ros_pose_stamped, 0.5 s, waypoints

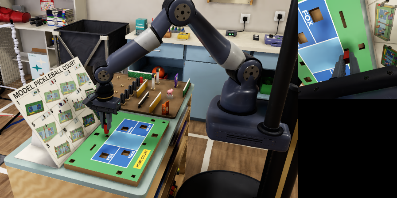R 544 267 74, 0 -1 -100, 100 -4 0, 13. Base. Camera 120 1118 656, 25 -86 -44, -96 -29 1
pose: {position: {x: 0.5435, y: 0.2668, z: 0.0744}, orientation: {x: 0.721, y: 0.693, z: 0.000, w: 0.003}}
gripper: {position: 0.0129}
base: {forward: 0.0000, left: 0.0000, turn_left: 0.000}

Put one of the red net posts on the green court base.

pose: {position: {x: 0.5426, y: 0.2670, z: 0.0562}, orientation: {x: 0.719, y: 0.695, z: 0.000, w: -0.001}}
gripper: {position: 0.0000}
